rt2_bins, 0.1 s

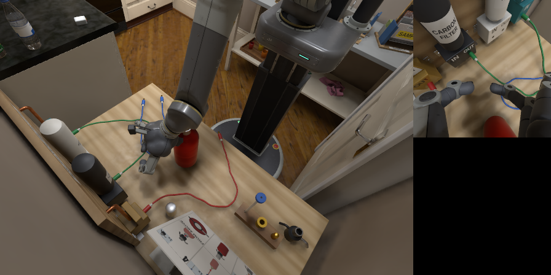R 663 -141 132, 40 -37 -84, -70 -71 -3, 30, tips 0 -28 158, 30 124 157, 0 26 160, -30 123 158. Camera 816 195 792, -46 -29 -84, -63 77 8

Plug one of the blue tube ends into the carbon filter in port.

0 121 117 128 126 130 110 206 128 128 128 128 128 128 128 128 128 128 128 128
